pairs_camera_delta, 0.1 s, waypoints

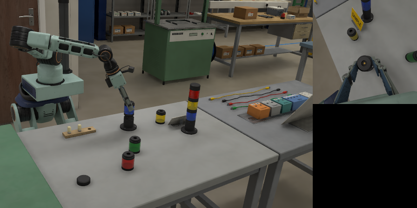R -133 2 1684, 34 81 48, 30 39 -87, 48. Camera 787, 8 -92 -39

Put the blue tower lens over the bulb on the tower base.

position x=-2 y=+9 z=+5 grip=-9
